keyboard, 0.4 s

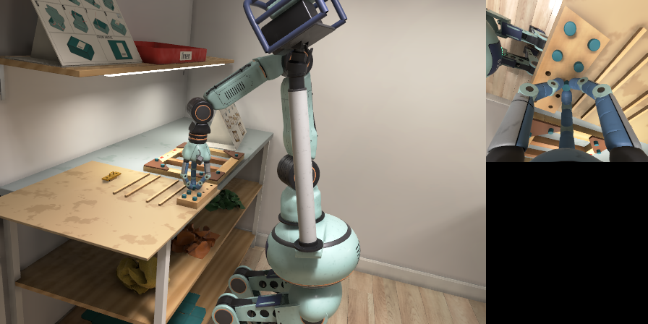R -109 484 1205, 0 100 0, -95 0 30, 11, tips 0 -14 147, 11 6 147, -12 7 147. Base. Camera 534, 4 31 95, 99 -12 0

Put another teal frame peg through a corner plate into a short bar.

> d5 r31 w21 x11
